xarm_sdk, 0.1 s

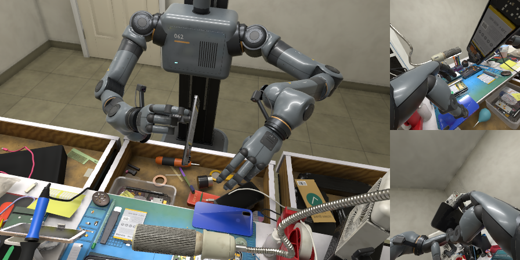R 631 64 375, -1 100 3, 73 -2 68, 34, tips 17 16 120, 27 86 121, 6 46 63, -14 43 56. L 668 181 263, 19 -48 -86, -92 21 -32, 84, tips 17 4 123, 28 -96 125, 6 -97 124, -13 -40 67. Camera 1085 138 767, -73 -9 -68, -17 98 6
right.set_servo_cartesian([631.4, 64.3, 374.8, 87.3, -47.0, -177.7])
right.set_gripper_position(298)
right.move_thumb(16.6, 15.7, 119.5)
right.move_index(27.3, 86.2, 120.9)
right.move_middle(5.6, 45.5, 63.3)
right.move_ring(-13.6, 42.9, 56.0)
left.set_servo_cartesian([668.2, 181.1, 263.2, -159.6, -23.7, -111.6])
left.set_gripper_position(742)
left.move_thumb(16.6, 3.5, 123.4)
left.move_index(28.1, -96.4, 124.6)
left.move_middle(5.6, -97.0, 124.5)
left.move_ring(-13.1, -40.2, 66.6)

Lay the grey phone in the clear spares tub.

right.set_servo_cartesian([630.9, 64.3, 375.2, 87.3, -46.9, -177.7])
right.set_gripper_position(161)
right.move_thumb(18.2, 23.7, 115.8)
right.move_index(26.3, 68.1, 117.9)
right.move_middle(5.6, 45.0, 63.6)
right.move_ring(-13.6, 42.9, 55.9)
left.set_servo_cartesian([661.8, 181.3, 281.0, -153.7, -30.4, -117.5])
left.set_gripper_position(739)
left.move_thumb(16.7, 2.8, 123.5)
left.move_index(28.0, -96.3, 124.6)
left.move_middle(5.6, -97.2, 124.5)
left.move_ring(-13.2, -40.4, 66.0)
